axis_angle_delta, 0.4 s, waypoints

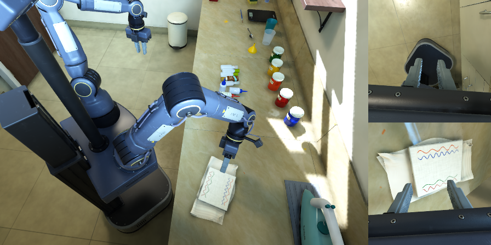R 327 -432 923, -43 -25 -87, -76 -42 50, 60. L 379 252 1039, 0 -1 -100, 50 -87 1, 26. Camera -21 -589 1706, 36 44 -82, 79 -62 2

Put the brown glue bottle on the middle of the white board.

right position: 0.1 0.1 1.0; rotation: -0.18 0.98 -0.08 0.2
left position: 0.0 0.1 -0.1
